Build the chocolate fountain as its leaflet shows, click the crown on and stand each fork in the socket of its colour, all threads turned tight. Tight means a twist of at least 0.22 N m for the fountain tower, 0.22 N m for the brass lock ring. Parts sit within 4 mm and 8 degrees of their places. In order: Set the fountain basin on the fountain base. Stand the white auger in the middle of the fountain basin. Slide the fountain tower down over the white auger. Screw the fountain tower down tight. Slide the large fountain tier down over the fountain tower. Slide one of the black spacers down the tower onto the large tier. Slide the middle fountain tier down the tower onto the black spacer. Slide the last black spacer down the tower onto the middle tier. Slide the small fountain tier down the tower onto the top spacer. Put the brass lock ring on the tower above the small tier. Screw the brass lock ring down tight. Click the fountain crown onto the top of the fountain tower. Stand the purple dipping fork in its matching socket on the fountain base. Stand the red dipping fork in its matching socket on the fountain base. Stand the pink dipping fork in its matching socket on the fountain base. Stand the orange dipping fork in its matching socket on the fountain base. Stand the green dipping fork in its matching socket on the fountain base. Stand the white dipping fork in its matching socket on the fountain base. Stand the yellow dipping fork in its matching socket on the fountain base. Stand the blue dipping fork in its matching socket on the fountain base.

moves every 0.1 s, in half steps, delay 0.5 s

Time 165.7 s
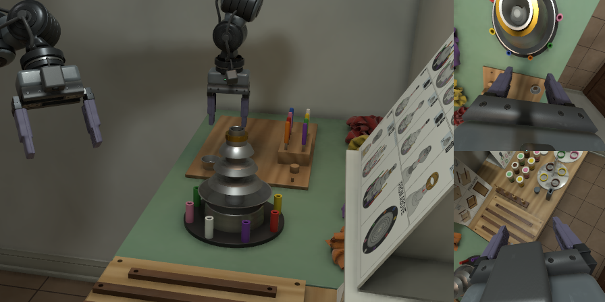C523 R442594469531577444412500452094e339555477 L507630595500600500401500512067e530515647

L482570588499490498500
L482560579499492498500
L489544556e475512532
L493530537e478512524
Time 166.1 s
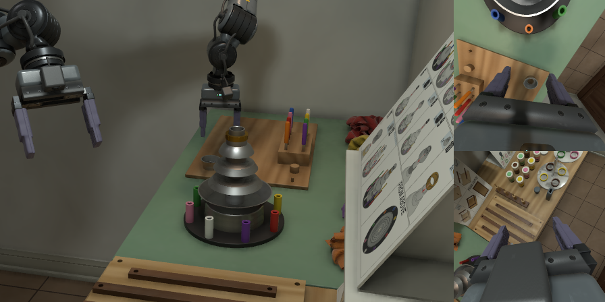C523 R442594469531577444412500452094e339555477 L501649621499600500400500498074e520529674

L497514517498500501500e485506516
Le497500504
hold
hold
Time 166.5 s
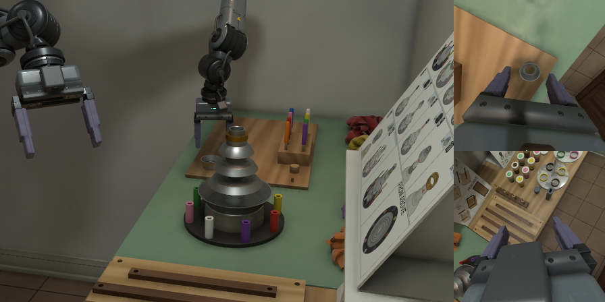C523 R442594469531577444412500452094e339555477 L498661637500600501400500493074e514533683

hold
hold
L496518495
L494534492
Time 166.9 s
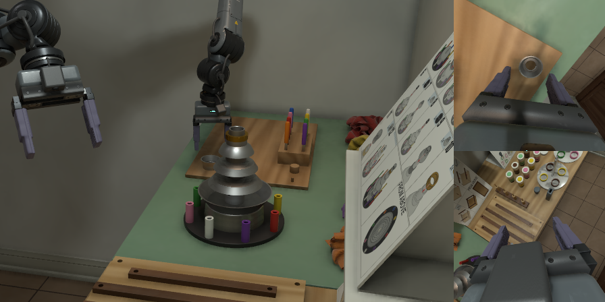C523 R442594469531577444412500452094e339555477 L498664640500600500400500492074e511534686

L495542494
L499544498
L500538500
L499526498
L500512500
